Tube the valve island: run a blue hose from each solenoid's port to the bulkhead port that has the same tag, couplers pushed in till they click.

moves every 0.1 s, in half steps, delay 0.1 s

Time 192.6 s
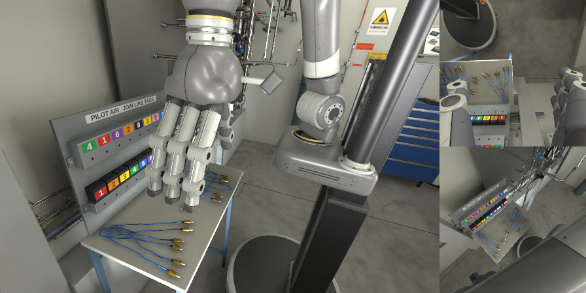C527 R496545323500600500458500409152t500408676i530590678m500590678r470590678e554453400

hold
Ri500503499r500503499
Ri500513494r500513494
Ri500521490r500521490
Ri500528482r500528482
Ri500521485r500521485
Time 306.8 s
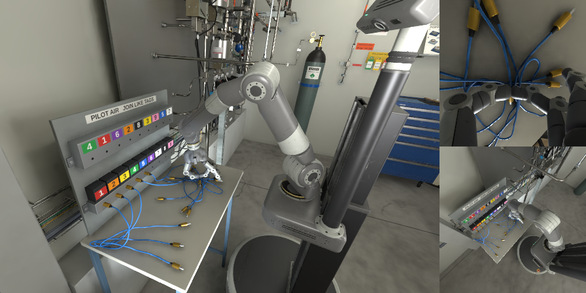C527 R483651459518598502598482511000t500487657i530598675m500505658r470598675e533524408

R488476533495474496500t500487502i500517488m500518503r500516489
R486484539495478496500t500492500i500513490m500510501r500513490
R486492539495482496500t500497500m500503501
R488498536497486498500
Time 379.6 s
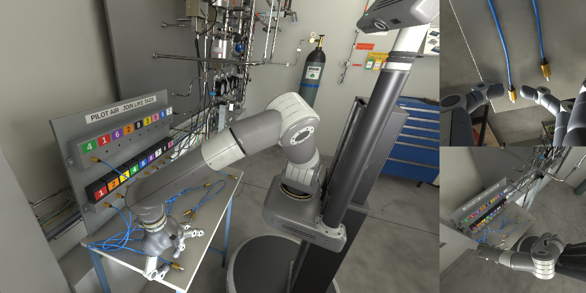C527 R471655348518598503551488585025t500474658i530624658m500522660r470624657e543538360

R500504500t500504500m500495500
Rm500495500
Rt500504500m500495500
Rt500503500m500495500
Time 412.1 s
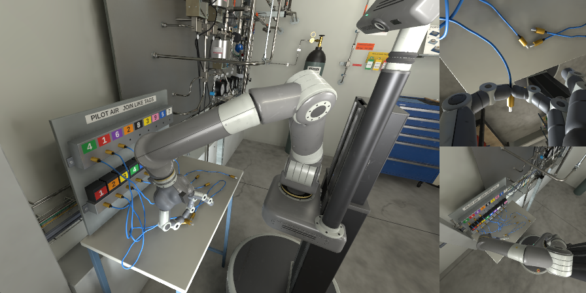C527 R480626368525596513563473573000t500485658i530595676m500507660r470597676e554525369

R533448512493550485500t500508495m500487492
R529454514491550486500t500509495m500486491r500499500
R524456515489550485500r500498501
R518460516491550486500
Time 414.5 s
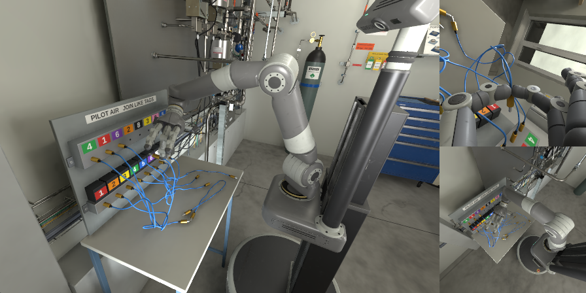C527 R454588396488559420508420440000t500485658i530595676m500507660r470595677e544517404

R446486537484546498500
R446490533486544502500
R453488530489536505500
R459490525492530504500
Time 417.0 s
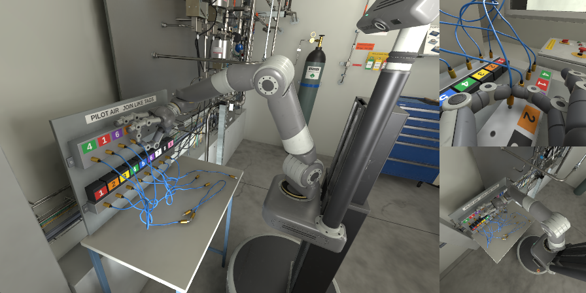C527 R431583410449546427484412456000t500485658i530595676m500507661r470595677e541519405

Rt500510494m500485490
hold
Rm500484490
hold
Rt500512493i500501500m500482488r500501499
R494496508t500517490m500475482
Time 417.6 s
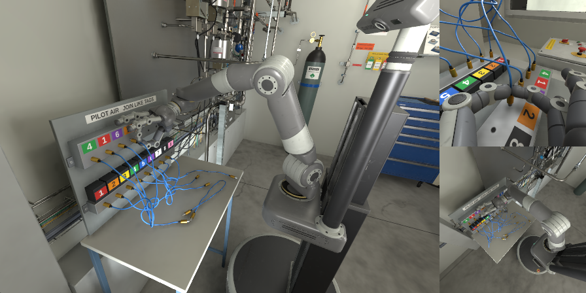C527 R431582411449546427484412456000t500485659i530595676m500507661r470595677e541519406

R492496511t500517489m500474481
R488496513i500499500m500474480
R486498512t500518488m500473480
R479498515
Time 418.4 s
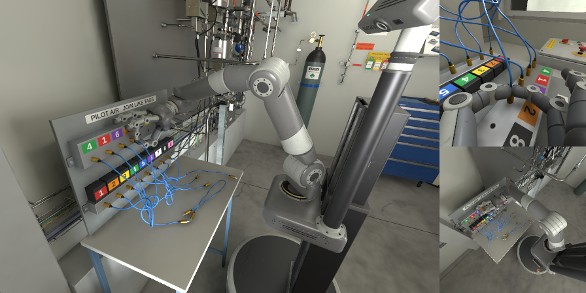C527 R429582412450546426484412456000t500486659i530595676m500507661r470596676e538521407

R498498506
R504498505
R505496504
R505496504
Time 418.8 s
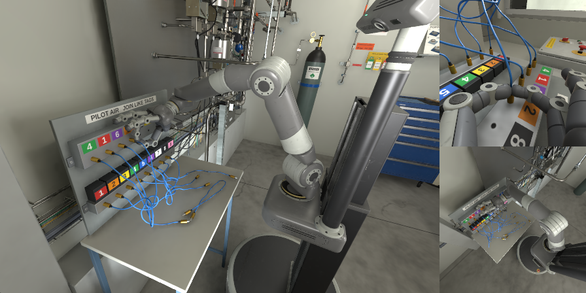C527 R429582412449546427484412456000t500486659i530595676m500507662r470596676e539520407

hold
hold
R503498502t500515490i500503499m500476482r500502499
R502500501t500503495i500513494m500494491r500513493
Rt500489498i500522487m500515497r500521488
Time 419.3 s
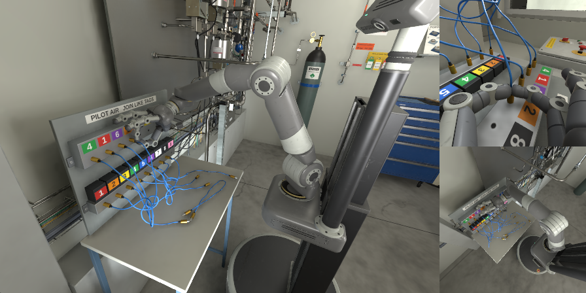C527 R429582412449546427484412456000t500486659i530596675m500507662r470596675e539520406

R503498502t500483501i500521486m500522499r500519489
R514490508503500500500t500480502i500516489m500524500r500516489
R526484512506498499500t500488502i500511492m500514501r500511491
R538472513515498493500t500495500i500507494m500505500
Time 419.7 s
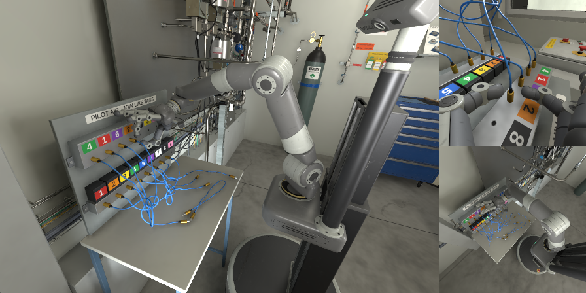C527 R431581413449547427484412455033t500471659i530620661m500527660r470619662e540519407

R548462513525498486500i500503497e551476488
R552458506533496479500t500501499r500504496e555478483
R552464501537498473500e551480485
R558490508532504464500i500503497e539486487
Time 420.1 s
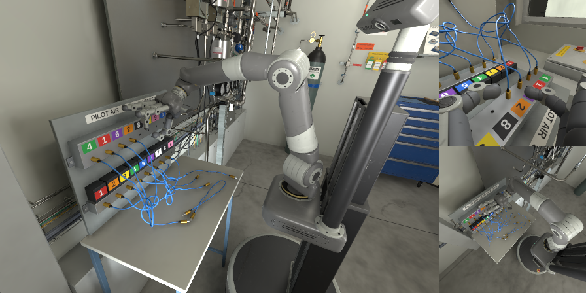C527 R443573416459569440473428436037t500469658i530621660m500530660r470622659e554513404

R567518517519512457500r500504496
R567550527502520457500
R568572532490528460500i500503497
R568582540483534465500r500503497
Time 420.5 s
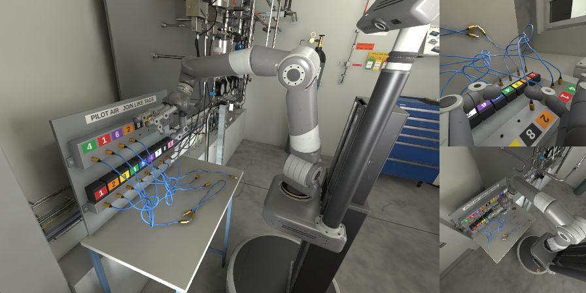C527 R456580420473581448448442437037t500469658i530620661m500530660r470622659e557512403

R570582544482536470500i500503497
R573576549486540475500i500503497e512496507
R574572552492544477500i500503497r500505496
R573564553499546477500i500503497
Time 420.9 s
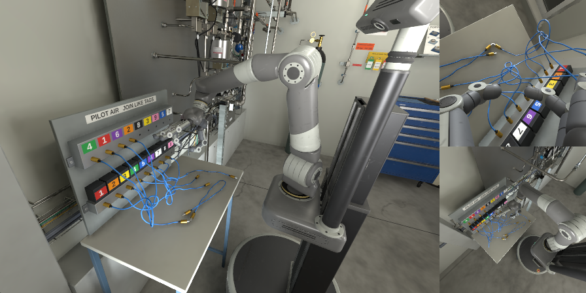C527 R474600431474580446418452468037t500469658i530618663m500530660r470622660e561511406

R569560555504546478500i500503497r500504497
R567556554507546478500r500501499e521496481
R560554554509546477500i500505496
R548552550514546478500i500506495r500499501
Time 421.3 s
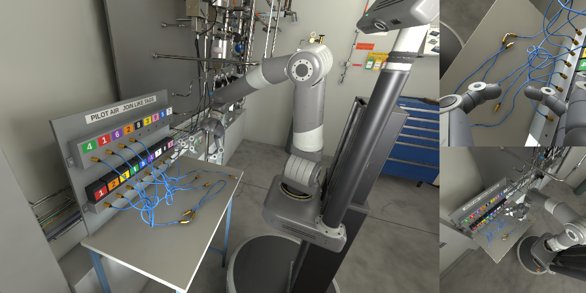C527 R488611442470585457406465496037t500469658i530615665m500529660r470625657e566510405

R537552547515546479500r500501499
R525554543519544481500i500505496
R510556540521544481500i500505496r500501499
R492556529524542481500
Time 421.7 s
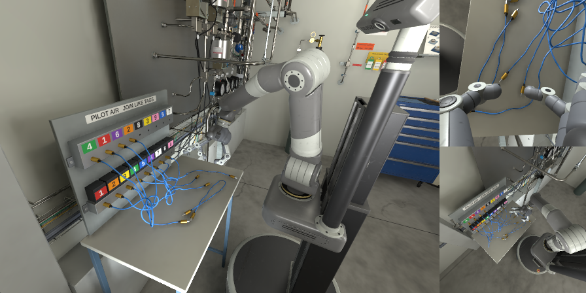C527 R495624453472593476406478526037t500469658i530620661m500529660r470624658e558514393

R473558523529538481500i500503497
R455562521529536481500i500503497r500502498
R443564517525532483500
R439558512518520489500i500504496
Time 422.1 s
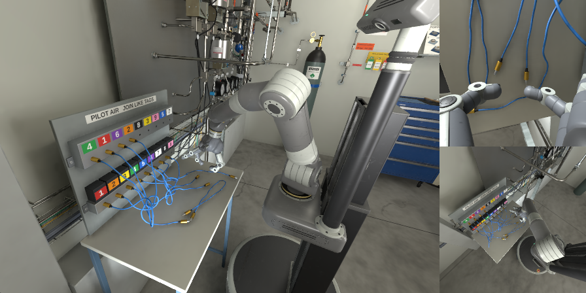C527 R489637459483598501414484549037t500469658i530622660m500529660r470623658e543526378

R442546507512510494500
R455534504506506499500
R469522502i500503497
R482510501502500501500
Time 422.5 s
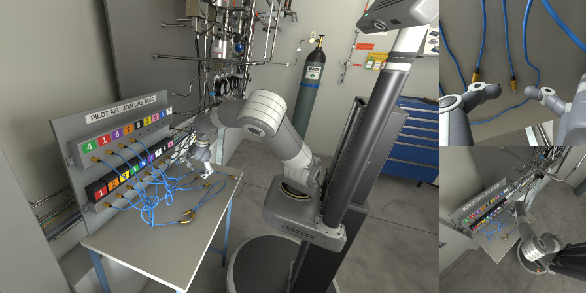C527 R478646461488599510418485556037t500469658i530622660m500529660r470623659e530538374

hold
hold
Ri500503497
R500500500t500504500i500504496m500496500r500502498
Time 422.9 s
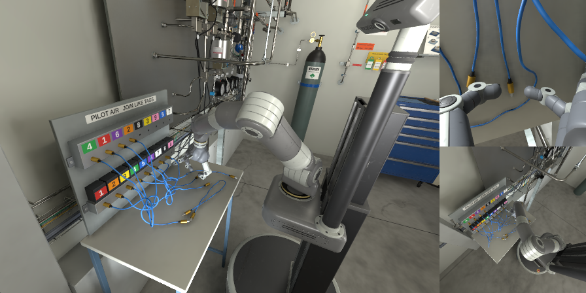C527 R477647461488599510418484555037t500469658i530621660m500529660r470623659e528540374

R500508500t500505500
R502518501500500497500m500495500
R502524501501500496500t500503500i500504496m500496500
R500524500t500503500m500496500
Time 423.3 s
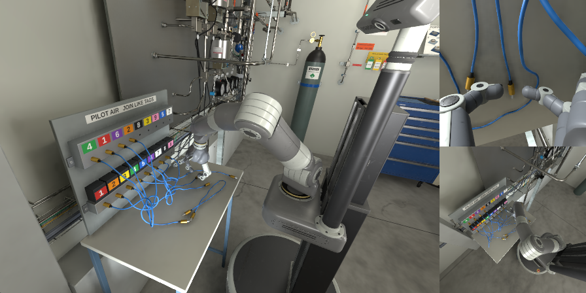C527 R477650461489599510418485555029t500473658i530620661m500525660r470622659e527541374

R500524500501500498500m500496500
R502524501t500503500m500496501
R500518500t500503500m500496501
R500510500t500504500m500495500
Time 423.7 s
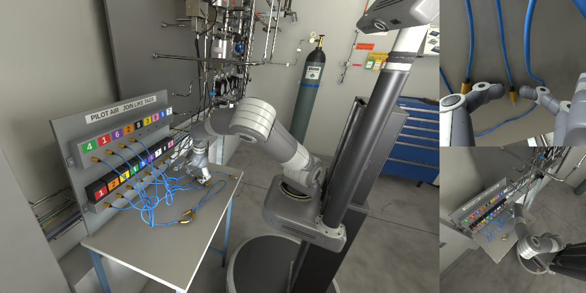C527 R477655461490599511418486555022t500476658i530620661m500521660r470622659e524543374

Rt500504500m500495500
Rt500504500m500495500
Rt500504500m500495500
Rt500504500m500495500
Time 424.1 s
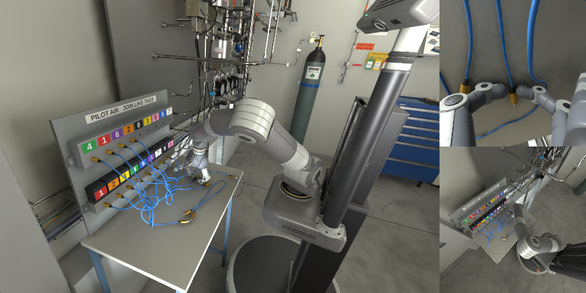C527 R477656461490599511418486555012t500480658i530620661m500515660r470622659e523544374

Rt500504500m500495500
Rt500504500m500495500
Rt500505500m500495500
Rt500500499m500499499
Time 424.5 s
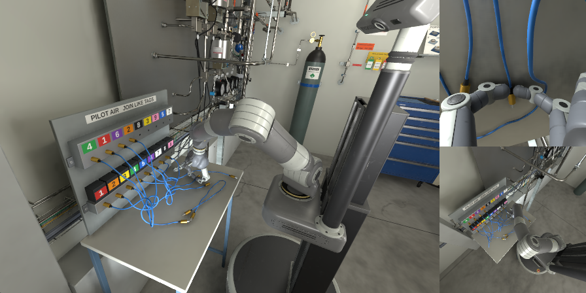C527 R477656461490599511418486555002t500484659i530620661m500510661r470622659e524544374

R500498500t500502498i500504497m500496497r500501499
R500492500i500500499m500496496r500497502
R500484500t500503498i500498502m500495498r500495504
R502478501i500494505m500495498r500495504
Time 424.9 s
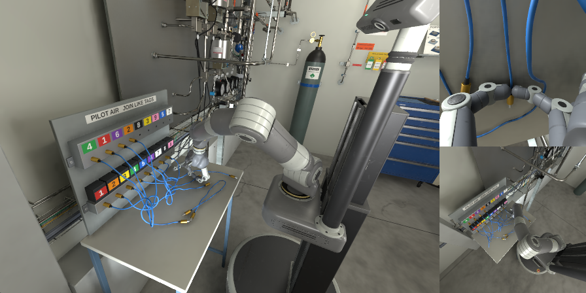C527 R477655461490599511418486555000t500485658i530620661m500508659r470619662e524544374

R500474500i500492506m500494498r500496503
R500472500t500504498i500492506m500494497r500497502
R500482500i500493505r500497502
Ri500492505m500494497r500498501
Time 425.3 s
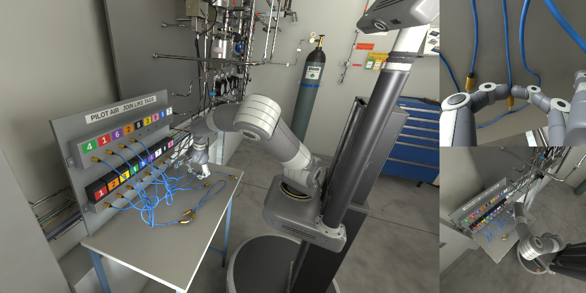C527 R477649461490599511418485555000t500485657i530612667m500507660r470609669e526541374

hold
hold
R510484507499498502500i500495503r500503498
R521464513498494503500i500495503
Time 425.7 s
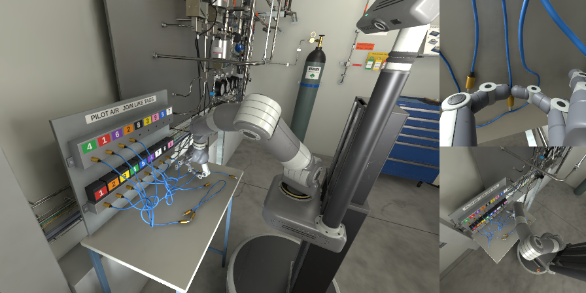C527 R477649461490599511418486555000t500485658i530605672m500507660r470604673e527541374

R530442517495490504500
R535424516492484507500t500505498m500493496
R536408504483476513500m500492495
R531398491475468517500t500506497i500499500m500490494
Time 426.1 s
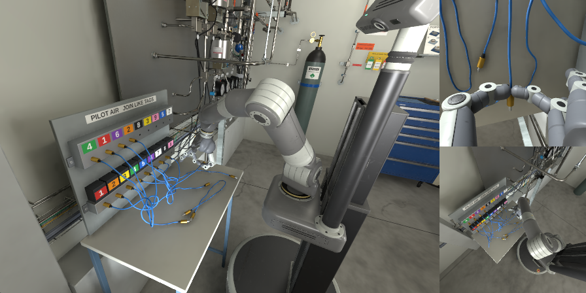C527 R484634464484599505413484547000t500485658i530601674m500507660r470604673e534532377

R516406475471464519500t500507496m500489493
R501420458469462519500t500508496i500499500m500488492
R486432448472460522500t500508495i500497501m500486491
R476438445478458526500i500496501
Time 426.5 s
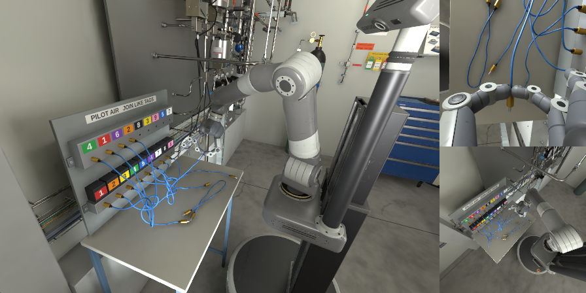C527 R486615456472593478406478526000t500486658i530599674m500507660r470604673e553516392

R465444442486458529500i500496501e560470557
R459450445491462533500i500497501e552478548
R453456449494464538500
R451462452498466543500
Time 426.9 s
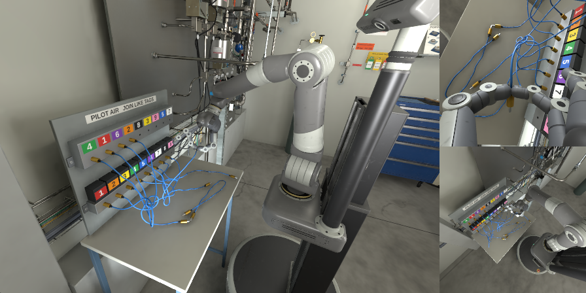C527 R478603444461583460410457500000t500486658i530595676m500507660r470604673e566510403

R450466453501466543500
R451468455502466541500
R451468455503464540500
R453470453506464539500
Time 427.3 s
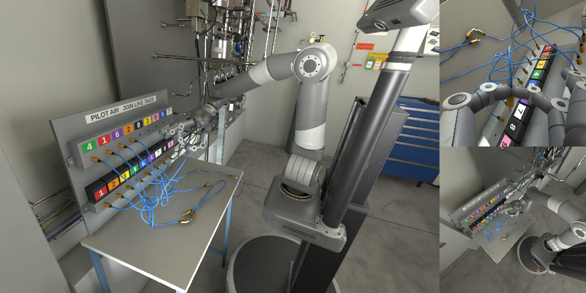C527 R465594432448567447434429474000t500486658i530594676m500507660r470604673e571508411

R452472450504464538500
R452470450503462537500
R447470457501464536500
R443474463498468533500
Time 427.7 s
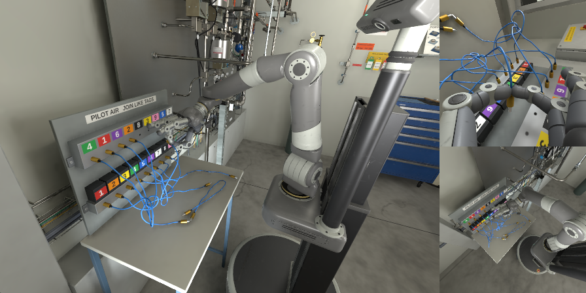C527 R456588423448557436462418458000t500486658i530594676m500507660r470604673e564510409

R438480477496476526500
R436486493494486518500
R450492503496494509500e444526499
R467498508
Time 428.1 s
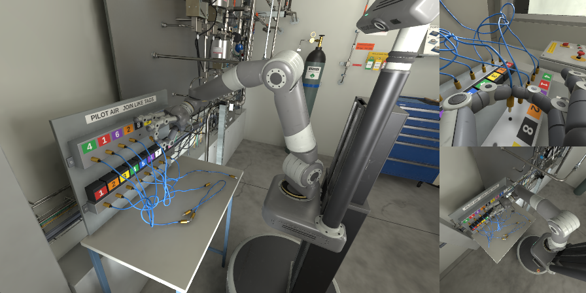C527 R443584418450546427484412455000t500486658i530594676m500507660r470605673e548515408

R484498505
Rt500507497m500488492
Rt500504498m500492495r500503498
Rt500503499m500493496
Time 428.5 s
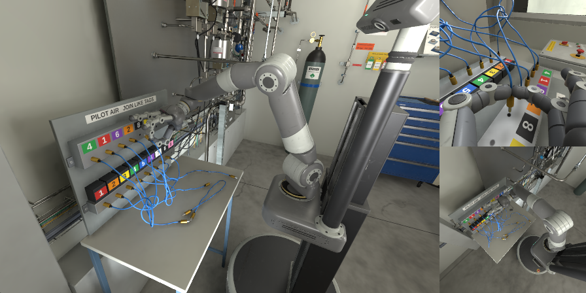C527 R440583419450546427484412456000t500486658i530594676m500507660r470605673e543518408

R497500500
R489502502500502500500
R480504503
R479504505
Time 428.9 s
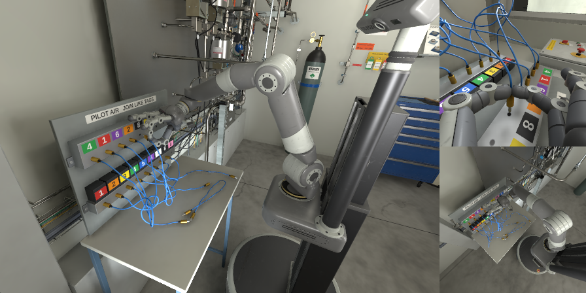C527 R438584419449546427484412456000t500485658i530594676m500507660r470604673e542518408

R485502504
R489500502
R492500501
R495498504
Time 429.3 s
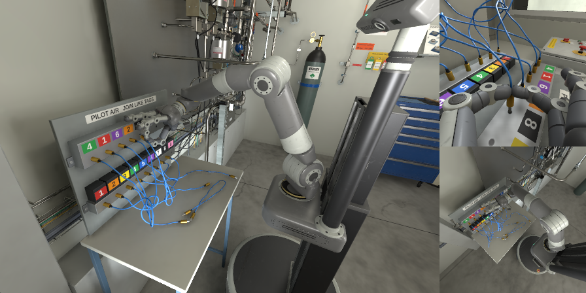C527 R434584420449546427484412456000t500485658i530594676m500507660r470604673e539520408

R500496507
R503494510t500504498m500492495
R503494512m500491494
R502492514t500506497m500490493
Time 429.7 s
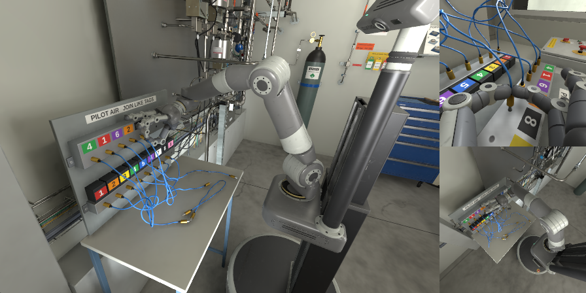C527 R435584421449546427484412456000t500485658i530594676m500507660r470604673e539520409

R502492514m500488492
R501494513t500507496m500487491
R500494510t500508495m500485490
R500496507t500510494m500485491
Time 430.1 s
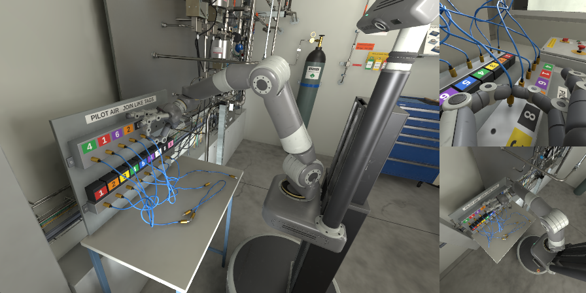C527 R435583423449546427484412456000t500485658i530594676m500508660r470604673e539520410

hold
hold
hold
hold
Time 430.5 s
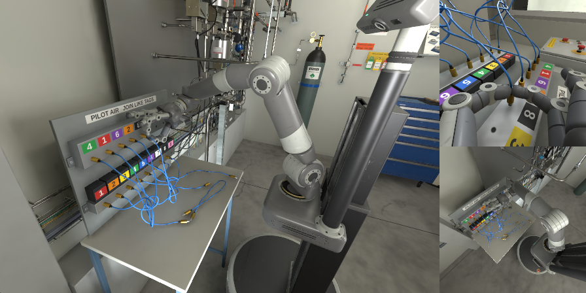C527 R435582423449546427484412456000t500485659i530594676m500507661r470605673e539520410

hold
hold
hold
hold
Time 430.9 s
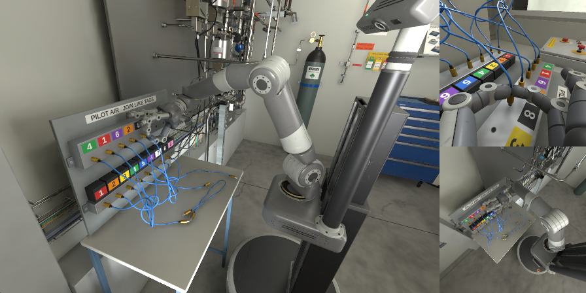C527 R435582423449546427484412456000t500485659i530594676m500507661r470605672e539520410

hold
hold
hold
hold
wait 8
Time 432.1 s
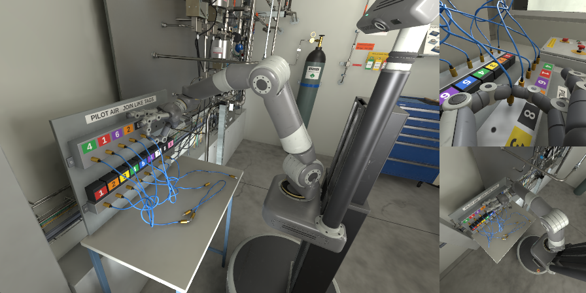C527 R435582423449546427484412456000t500485659i530594676m500507661r470605672e539520410

hold
R494496508
R492496511t500515491i500502499m500479485r500504497
R489496512t500517489m500475481
R487496511t500518489i500501500m500474481r500503498
R481496513
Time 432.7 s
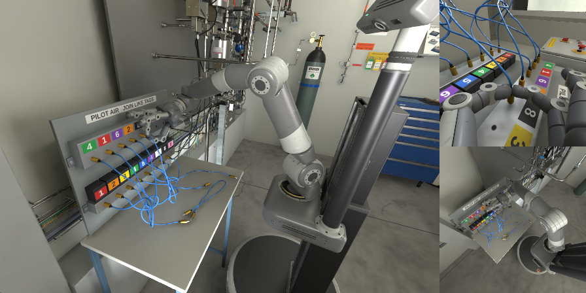C527 R435582424450546427484412456000t500486659i530595676m500508661r470604673e538520411

R474498516i500499501
R478498513t500518488m500473480
R482496511
R490496507
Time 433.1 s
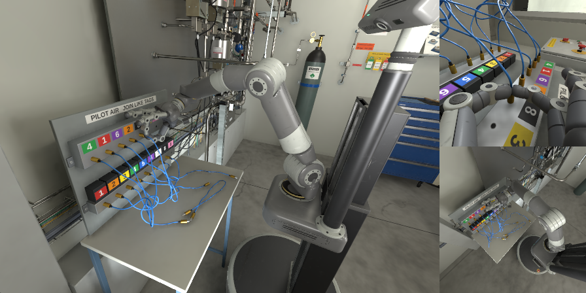C527 R433582425451546426484412456000t500486659i530595676m500508661r470605672e536522412

R498496506
R502498504
R505498504
hold
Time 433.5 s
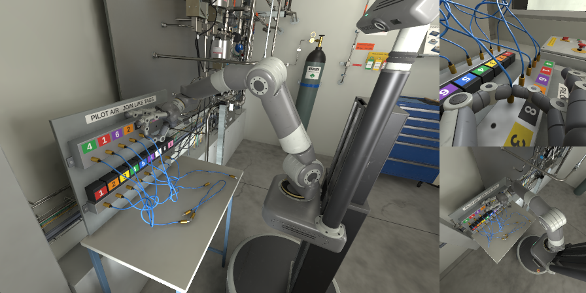C527 R433582425449546427484412456000t500486659i530595676m500507662r470605672e537521411

hold
R500498503t500516489i500503499m500476482r500505496
R499500502t500505494i500514492m500491491r500510493
Rt500493499i500523486m500509497r500517487
R502498501t500488501i500519488m500515499r500516488
